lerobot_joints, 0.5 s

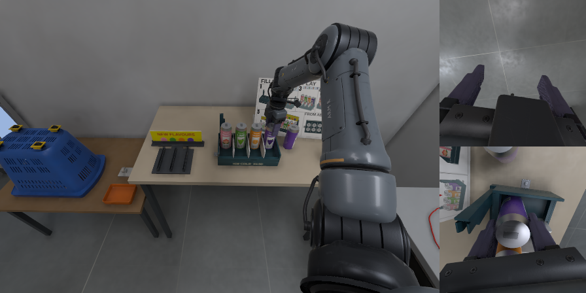R joints -15 122 -60 75 -17 46 58, 194 -810 946, 0 0 -100, -59 80 1, 52. L joints 28 -5 -9 68 0 -96 9, 584 153 746, 0 0 -100, 0 -100 0, 94. Torso joints 386. Base. Head -70 45. Camera 187 -76 1522, 24 -67 -71, -94 -34 0
{"right_j1.pos": -14.6, "right_j2.pos": 122.3, "right_j3.pos": -59.5, "right_j4.pos": 75.2, "right_j5.pos": -16.5, "right_j6.pos": 45.7, "right_j7.pos": 57.7, "right_grip.pos": 56, "left_j1.pos": 28.3, "left_j2.pos": -4.6, "left_j3.pos": -8.6, "left_j4.pos": 67.6, "left_j5.pos": 0.4, "left_j6.pos": -96.3, "left_j7.pos": 9.4, "left_grip.pos": 100, "t1.pos": 386.1, "forward.pos": 0.0, "left.pos": 0.0, "turn_left.pos": 0.0, "pan.pos": -70.3, "tilt.pos": 44.9}

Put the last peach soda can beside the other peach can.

{"right_j1.pos": -14.2, "right_j2.pos": 122.4, "right_j3.pos": -59.7, "right_j4.pos": 75.8, "right_j5.pos": -16.5, "right_j6.pos": 44.8, "right_j7.pos": 57.8, "right_grip.pos": 72, "left_j1.pos": 28.3, "left_j2.pos": -4.6, "left_j3.pos": -8.6, "left_j4.pos": 67.6, "left_j5.pos": 0.4, "left_j6.pos": -96.3, "left_j7.pos": 9.4, "left_grip.pos": 100, "t1.pos": 386.1, "forward.pos": 0.2, "left.pos": 0.0, "turn_left.pos": 0.0, "pan.pos": -70.3, "tilt.pos": 44.9}
